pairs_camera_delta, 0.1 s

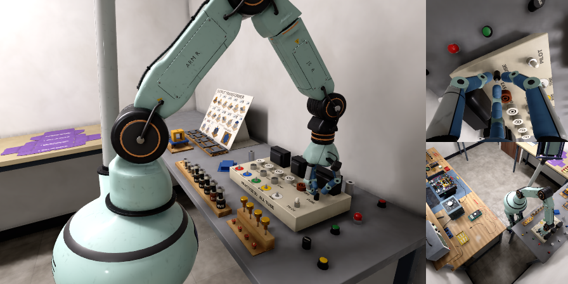R 311 139 760, 5 94 33, -88 -12 46, 19, tips 0 -18 146, 15 9 146, -15 9 147. Base. Camera 493, -5 -94 -33

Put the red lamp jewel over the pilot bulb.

position x=+7 y=+0 z=-2 grip=+1 thumb thumb_x=+0 thumb_y=+0 thumb_z=+0 index index_x=+0 index_y=+0 index_z=+0 middle middle_x=+0 middle_y=+0 middle_z=+0 | base forward=+0 left=+0 turn_left=+0.0
